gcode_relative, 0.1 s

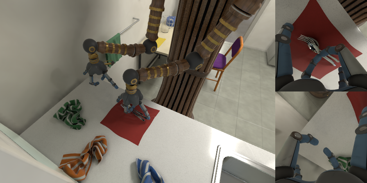R 531 -400 999, 0 1 -100, 99 14 0, 30, tips 0 -25 163, 146 0 158, 0 25 163, -146 0 157. L 544 -93 944, 0 1 -100, -100 -6 0, 0, tips 0 9 163, 121 0 175, 0 -11 163, -121 0 174. Camera 936 250 1701, -53 -40 -75, -61 79 0

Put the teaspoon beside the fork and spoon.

T1 G91 G1 X0.0 Y0.0 Z0.0 A0.0 B0.0 C0.0 S29.8
T2 G91 G1 X0.6 Y0.5 Z-2.3 A0.0 B0.0 C0.0 S0.0
